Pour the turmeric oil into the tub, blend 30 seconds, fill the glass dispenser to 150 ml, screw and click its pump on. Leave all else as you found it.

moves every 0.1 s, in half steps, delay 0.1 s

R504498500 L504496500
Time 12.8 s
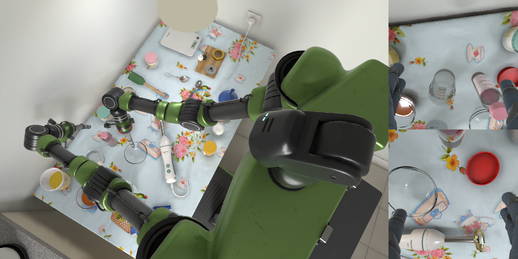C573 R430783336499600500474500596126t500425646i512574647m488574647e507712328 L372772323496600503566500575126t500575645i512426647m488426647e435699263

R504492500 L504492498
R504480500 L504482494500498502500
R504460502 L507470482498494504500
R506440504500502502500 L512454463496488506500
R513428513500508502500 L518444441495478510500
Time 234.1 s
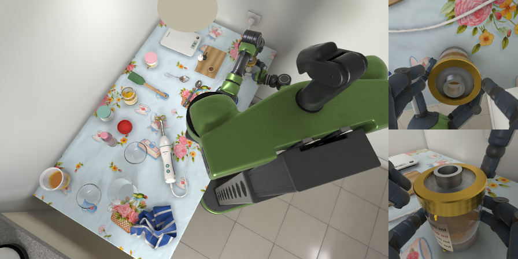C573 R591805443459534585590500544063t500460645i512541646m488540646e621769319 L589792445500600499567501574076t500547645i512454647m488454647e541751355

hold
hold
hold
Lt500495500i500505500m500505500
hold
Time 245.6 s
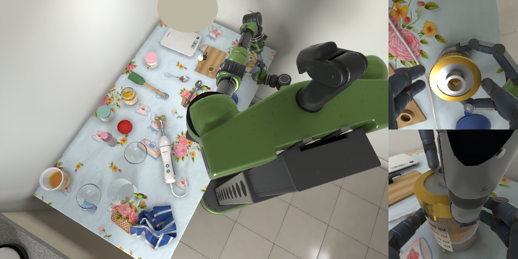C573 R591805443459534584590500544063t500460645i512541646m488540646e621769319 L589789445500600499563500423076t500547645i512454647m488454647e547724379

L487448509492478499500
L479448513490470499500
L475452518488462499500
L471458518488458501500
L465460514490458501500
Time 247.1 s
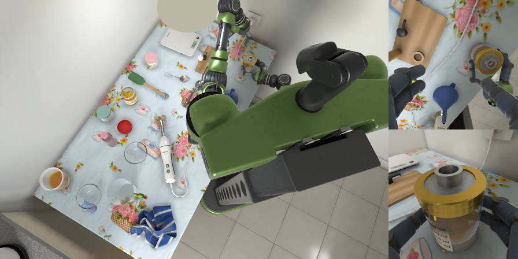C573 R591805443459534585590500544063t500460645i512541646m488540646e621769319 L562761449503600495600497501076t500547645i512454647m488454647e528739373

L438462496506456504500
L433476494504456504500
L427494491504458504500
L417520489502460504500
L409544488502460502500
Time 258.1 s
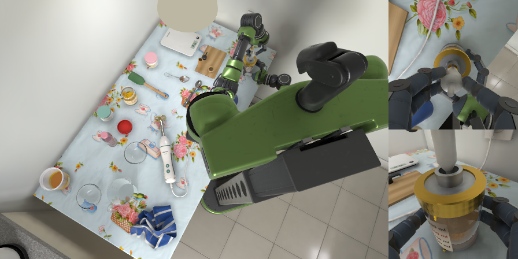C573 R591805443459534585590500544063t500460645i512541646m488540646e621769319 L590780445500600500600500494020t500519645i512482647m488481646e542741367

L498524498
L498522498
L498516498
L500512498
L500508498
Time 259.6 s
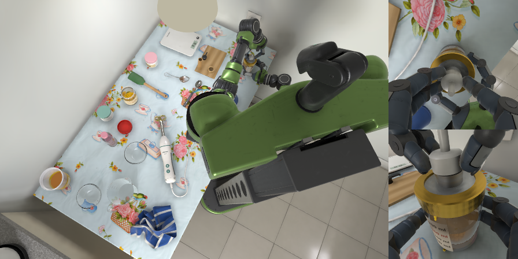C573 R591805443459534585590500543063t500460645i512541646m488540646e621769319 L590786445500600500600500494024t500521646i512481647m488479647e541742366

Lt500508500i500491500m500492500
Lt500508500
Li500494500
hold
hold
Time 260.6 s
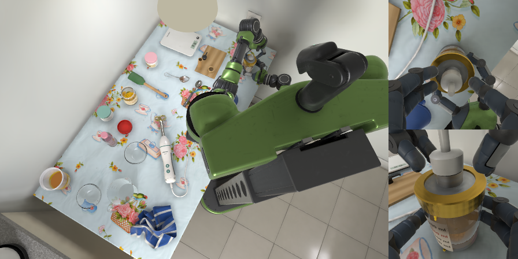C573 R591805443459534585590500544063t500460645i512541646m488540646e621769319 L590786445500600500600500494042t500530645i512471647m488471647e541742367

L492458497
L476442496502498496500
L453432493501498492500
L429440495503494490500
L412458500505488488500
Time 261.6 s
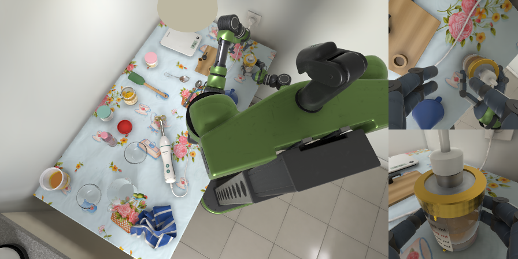C573 R591805443459534585590500544063t500460645i512541646m488540646e621769319 L565776449511599511599488511042t500530645i512471647m488471647e526751360

L398560535498482504500
L392562531491486509500
L390564529487488511500
L394560529485490511500
L402556527485490509500
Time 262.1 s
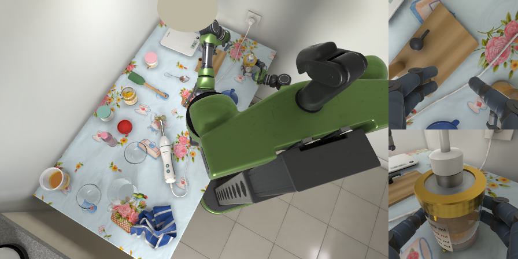C573 R591805443459534585590500544063t500460645i512541646m488540646e621769319 L542790456505600508597493524042t500530645i512471647m488471647e518749364

L419544521488492507500
L443532514492494507500
L466518506
L486508501498500502500
hold
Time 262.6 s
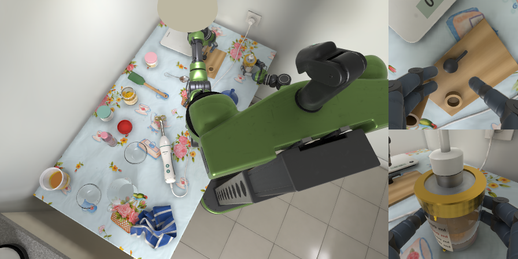C573 R590805443459534585590500544063t500460645i512541646m488540646e621769319 L527798460500600500596500529042t500530645i512471647m488471647e514744369

L500498498
hold
hold
hold
hold
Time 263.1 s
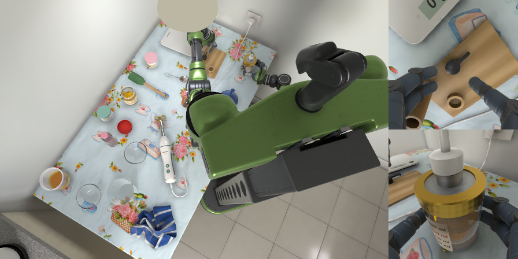C573 R590805443459534585590500544063t500460645i512541646m488540646e621769319 L527798460500600500596500528042t500530645i512471647m488471647e514744369

hold
hold
L502508500
L500518500
L500532502
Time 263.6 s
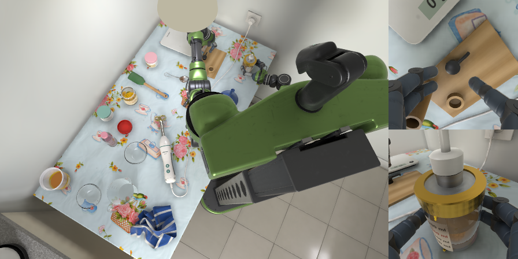C573 R591805443459534585590500544063t500460645i512541646m488540646e621769319 L527800461500600500596500528042t500530645i512471647m488471647e514744369

L500542502
L500544500
L500538500
L500526500
L500516498
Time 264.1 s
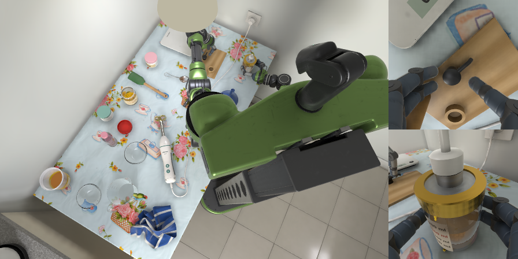C573 R590805443459534585590500544063t500460645i512541646m488540646e621769319 L527808461500600500596500528042t500530645i512471647m488471647e514743370

hold
L500502498
hold
hold
hold
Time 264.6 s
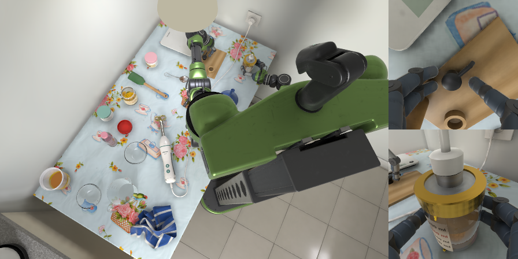C573 R590805443459534585590500544063t500460645i512541646m488540646e621769319 L527810461500600500596500528042t500530645i512471647m488471647e514743370

Lt500496500i500505500m500504500
Lt500495500m500505500
Lt500495500i500506500m500505500
Lt500495500i500506500m500505500
Lt500495500i500506500m500505500
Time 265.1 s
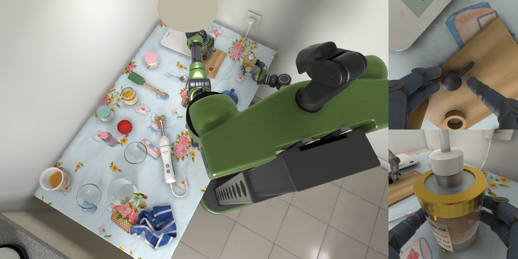C573 R590805443459534585590500544063t500460645i512541646m488540646e621769319 L527810461500600500596500528032t500525645i512476647m488476647e514743370

Lt500495500i500506500m500505500
Lt500495500i500506500m500505500
Lt500495500i500506500m500505500
Lt500498499i500502499m500502499
Lt500493497i500505498m500505498
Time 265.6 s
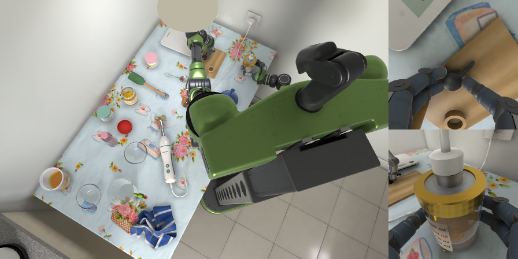C573 R591805443459534585590500544063t500460645i512541646m488540646e621769319 L527810461500600500596500528021t500520646i512483647m488481647e514743370

Lt500488495i500509496m500509496
Lt500487495i500510496m500510496
Lm500510497
L500494498
L500490498
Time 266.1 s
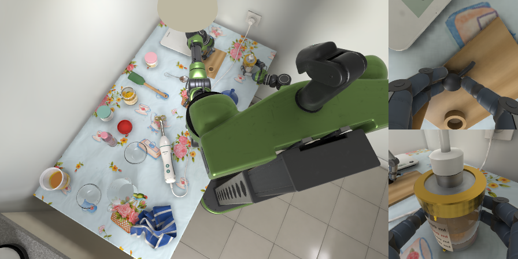C573 R590805443459534585590500544063t500460645i512541646m488540646e621769319 L527809461500600500596500528019t500519645i512484646m488482646e514743370

L500474498
L500458498
L500432498
L500414498
L500398498
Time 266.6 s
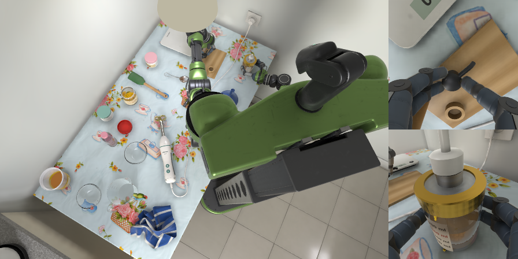C573 R590805443459534585590500544063t500460645i512541646m488540646e621769319 L527799461500600500596500528019t500519645i512484646m488482646e514744369

L502390498
L506390496
L516398493
L537416488498502500500
L563436482498506500500
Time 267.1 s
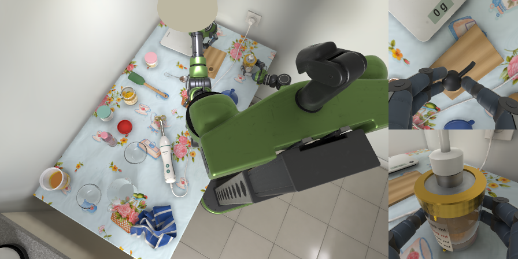C573 R590805443459534585590500544063t500460645i512541646m488540646e621769319 L528778461500600501596500528019t500519645i512484646m488482646e515742371

L589458476500508500500
L606474471500508500500
L618486466500508500500
L622488466500510500500
L622488466500510500500
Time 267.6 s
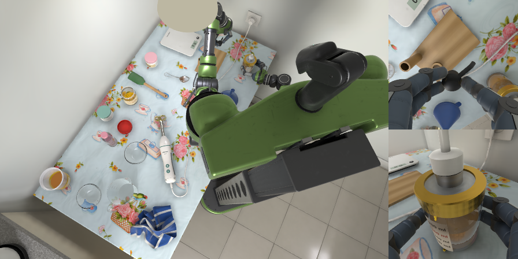C573 R591805443459534585590500543063t500460645i512541646m488540646e621769319 L550770455500600500597500523019t500519645i512484646m488482646e525743370

L622488466500510500500
L622488466500510500500
L620488468500510498500
L610494469500510498500
L594504472
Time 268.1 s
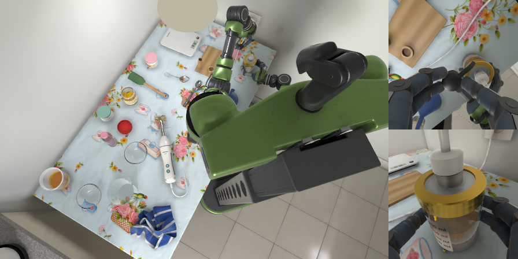C573 R591805443459534585590500543063t500460645i512541646m488540646e621769319 L580768448500600500599500514019t500519645i512484646m488482646e537742368

L569514479500506500500
L543520487
L522518493
L508516495
hold
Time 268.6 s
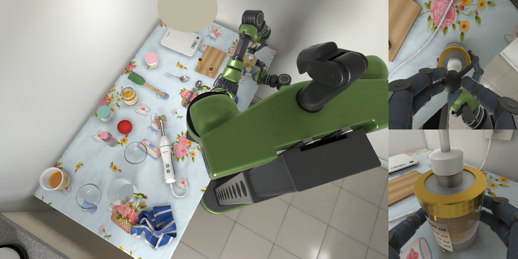C573 R591805443459534585590500544063t500460645i512541646m488540646e621769319 L590771445499600500599501512019t500519645i512484646m488482646e542741367

L498504498
hold
hold
hold
hold
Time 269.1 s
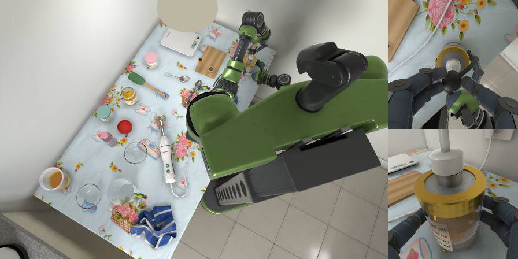C573 R591805443459534585590500544063t500460645i512541646m488540646e621769319 L590772445500600500599500512019t500519645i512484646m488482646e542742366

hold
hold
L498498496
hold
hold
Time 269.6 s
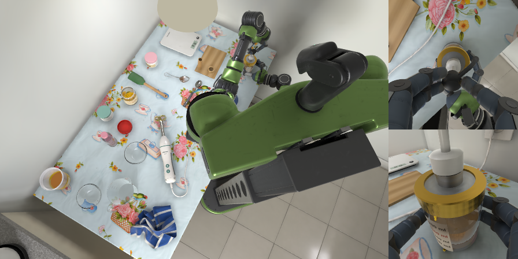C573 R591805443459534585590500544063t500460645i512541646m488540646e621769319 L590772445500600500599500512019t500519645i512484646m488482646e542742366

L498498498
hold
Lt500489496m500511496
L500500498
L500504500
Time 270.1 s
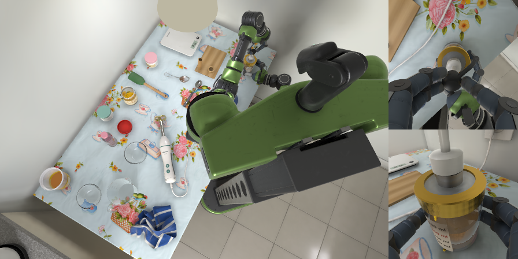C573 R591805443459534585590500544063t500460645i512541646m488540646e621769319 L590772445500600500599500512019t500519645i512484646m488482646e542742366

L500508500
L500510500
L500512498
L500512498
L500510498
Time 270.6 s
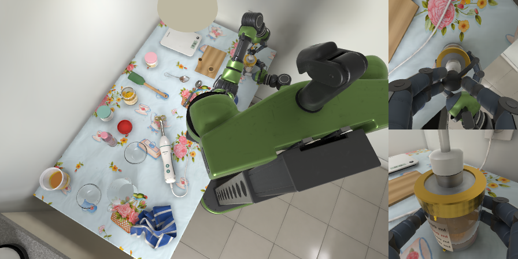C573 R591805443459534585590500544063t500460645i512541646m488540646e621769319 L590774445500600500599500512019t500519645i512484646m488482646e542742366

L500508498
hold
L500502498
L498502498
hold
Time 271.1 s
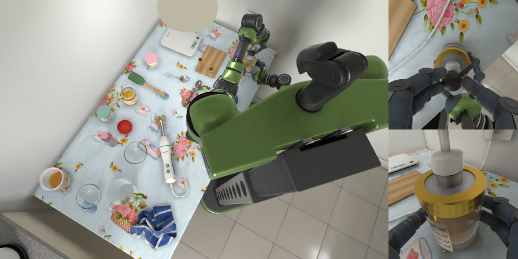C573 R591805443459534585590500544063t500460645i512541646m488540646e621769319 L590776445500600500599500512019t500519645i512484646m488482646e542742366

hold
Lt500480491i500517493m500517493
Lt500469484i500526488m500526488
L498504498t500467481i500528486m500528486
L498506498t500468482m500529486
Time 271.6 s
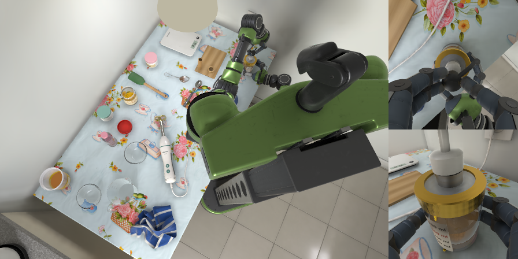C573 R591805443459534585590500543063t500460645i512541646m488540646e621769319 L590776445500600500599500512017t500518644i512485646m488482646e542742366

L498508498
L498510496
L498512496
L498514496
L498514498
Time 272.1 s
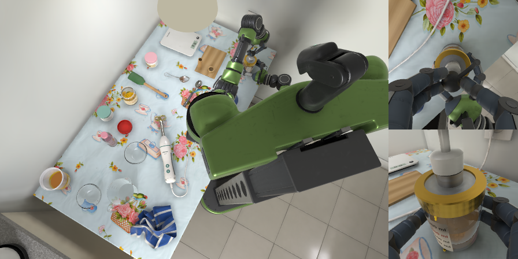C573 R591805443459534585590500543063t500460645i512541646m488540646e621769319 L590777446500600500599500512016t500517643i512485646m488482646e541742366

hold
L498510498
L498506496
L498502496
L498500496
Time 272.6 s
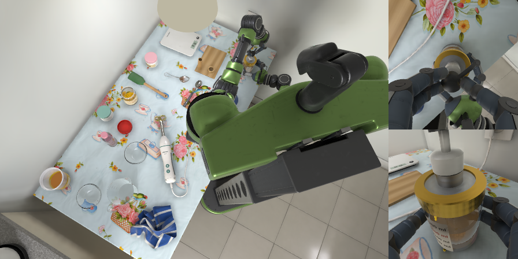C573 R591805443459534585590500544063t500460645i512541646m488540646e621769319 L590777446500600500599500512016t500517643i512485646m488482646e541742366

L498498498
L498496498
hold
Lt500471486i500525488m500528487
Lt500477490i500521491m500524490
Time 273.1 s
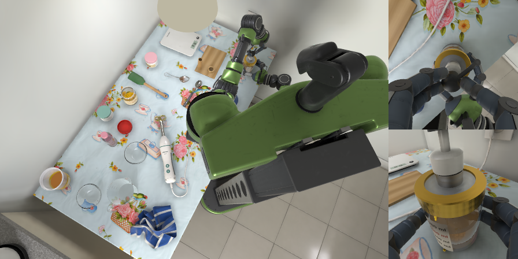C573 R591805443459534585590500544063t500460645i512541646m488540646e621769319 L590777446500600500599500512016t500517644i512485646m488482646e541742366

Lt500479491i500519492m500522491
hold
Lt500486494i500513495m500516494
Lt500494498i500505498m500506498
Lt500501500i500499500m500499500
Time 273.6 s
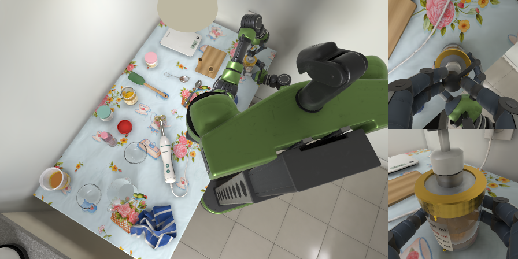C573 R591805443459534585590500543063t500460645i512541646m488540646e621769319 L590777446500600500599500512018t500519644i512485646m488482646e541742366

Lt500501500i500498500m500498500
Lt500502500i500497500m500497500
Lt500503500i500496500m500496500
Lt500513501i500490500m500489500
Lt500521501i500479500m500483500
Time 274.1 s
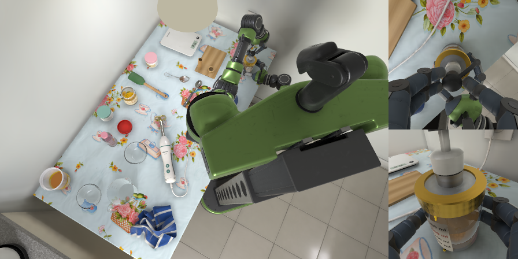C573 R591805443459534585590500543063t500460645i512541646m488540646e621769319 L590777446500600500599500512027t500523644i512480646m488477646e541742366

Lt500526500i500472500m500476500
Lt500525500i500475501m500474500
Lt500524500i500471500m500475500
Lt500526500i500475500m500472500
Li500484500
